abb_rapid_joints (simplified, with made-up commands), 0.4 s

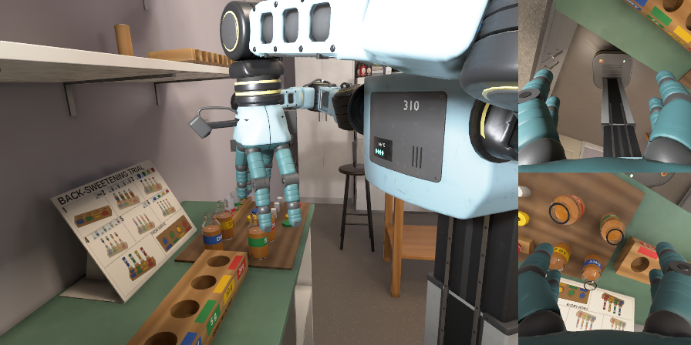R joints 75 105 -71 134 -83 89 125, 311 -375 227, 1 4 -100, 9 100 4, 112, tips 19 -66 131, 19 66 131, -19 66 131, -19 -66 131. L joints 111 36 -89 109 -70 97 -15, 402 88 330, 0 0 -100, 0 -100 0, 112, tips 19 66 131, 19 -66 131, -19 -66 131, -19 66 131. Torso joints 833. Base. Camera 517 514 485, -24 -94 -25, -96 26 -6
T_ROB_R: MoveAbsJ [75.3,105.3,-71.1,134.3,-82.7,88.8,124.7], v10, fine, tool0;
T_ROB_R: g_MoveTo 111.7;
T_ROB_R: Set_thumb [18.6,-65.9,131.1];
T_ROB_R: Set_index [18.6,65.8,131.2];
T_ROB_R: Set_middle [-18.6,65.8,131.2];
T_ROB_R: Set_ring [-18.6,-65.8,131.2];
T_ROB_L: MoveAbsJ [110.7,35.6,-89.1,108.8,-69.8,96.7,-15.5], v10, fine, tool0;
T_ROB_L: g_MoveTo 111.7;
T_ROB_L: Set_thumb [18.6,66.1,131.0];
T_ROB_L: Set_index [18.6,-66.1,131.0];
T_ROB_L: Set_middle [-18.6,-66.1,131.0];
T_ROB_L: Set_ring [-18.6,66.1,131.0];
Set_torso [832.7];
Set_base [0.0,0.0,0.0];

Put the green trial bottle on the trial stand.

T_ROB_R: MoveAbsJ [86.7,100.4,-85.0,136.4,-88.5,90.5,122.7], v150, fine, tool0;
T_ROB_R: Set_thumb [18.6,-65.8,131.2];
T_ROB_R: Set_index [18.6,65.7,131.2];
T_ROB_R: Set_middle [-18.6,65.7,131.2];
T_ROB_R: Set_ring [-18.6,-65.7,131.2];
T_ROB_L: MoveAbsJ [110.7,35.6,-89.1,108.8,-69.8,96.7,-15.4], v10, fine, tool0;
